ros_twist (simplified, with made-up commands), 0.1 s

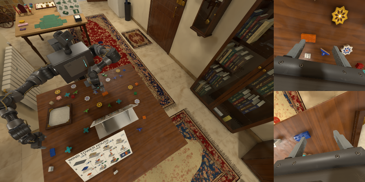R 525 -596 88, 0 0 -100, -94 35 0, 80. L 399 18 116, 0 0 -100, -25 -97 0, 80. Base. Camera 1132 -166 1156, -39 40 -83, 66 75 5

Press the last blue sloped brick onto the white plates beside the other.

right_twist: {linear: {x: 0.000, y: 0.000, z: 0.000}, angular: {x: 0.00, y: 0.00, z: 0.00}}
right_gripper: {position: 0.080}
left_twist: {linear: {x: 0.000, y: 0.000, z: 0.000}, angular: {x: 0.00, y: 0.00, z: 0.00}}
left_gripper: {position: 0.080}
cmd_vel: {linear: {x: -0.015, y: 0.000}, angular: {z: 0.40}}
